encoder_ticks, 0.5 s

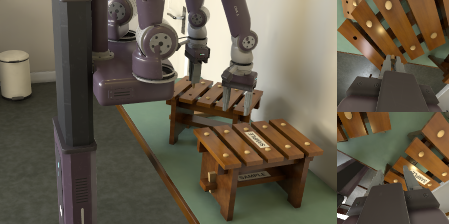R joints 7 -8 59 106 1 23 -53, 320 -220 253, 0 1 -100, 72 -70 0, 56. L joints -33 6 39 117 -3 18 36, 288 44 255, 0 1 -100, 0 -100 -1, 14. Torso joints 839. Base. Camera -352 -1385 842, 33 85 -42, 94 -34 5
2127,1959,2716,3258,2058,2304,1440,56,1672,2119,2497,3375,2017,2251,2454,14,839,0,0,2048

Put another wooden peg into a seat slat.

2128,1959,2716,3258,2060,2303,1438,56,1615,2122,2505,3378,2001,2240,2526,0,839,0,0,2048
